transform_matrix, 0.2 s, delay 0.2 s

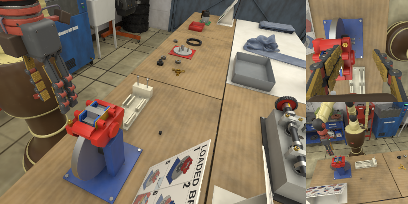R 679 -24 328, 0 1 -100, -92 -39 0, 64. Base. Camera 1060 -91 605, -51 56 -65, 69 72 7
matrix: 0.391 -0.920 -0.004 0.679 -0.920 -0.391 0.008 -0.024 -0.009 0.001 -1.000 0.328; gripper: 0.064
base: 0.000 0.000 0.000

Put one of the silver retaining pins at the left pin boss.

matrix: 0.528 -0.850 -0.007 0.646 -0.849 -0.528 0.007 0.044 -0.010 0.002 -1.000 0.335; gripper: 0.027
